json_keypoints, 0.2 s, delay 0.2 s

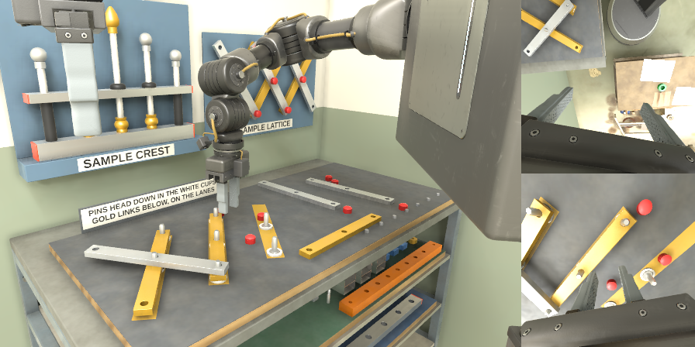R 446 -353 97, 0 0 -100, -35 -94 0, 35. L 483 109 376, 0 0 -100, -54 84 0, 110. Camera 265 456 433, 13 -95 -30, -99 -14 1
{"right": {"points": [446.0, -353.1, 217.4, 456.1, -327.3, 97.5, 436.7, -378.5, 97.3]}, "left": {"points": [482.9, 108.6, 496.4, 448.1, 163.4, 376.3, 517.7, 53.6, 376.4]}}

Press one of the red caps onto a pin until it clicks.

{"right": {"points": [395.2, -432.7, 215.8, 407.9, -408.2, 95.9, 382.2, -456.5, 95.7]}, "left": {"points": [483.0, 108.3, 496.6, 448.3, 163.2, 376.6, 517.8, 53.4, 376.6]}}
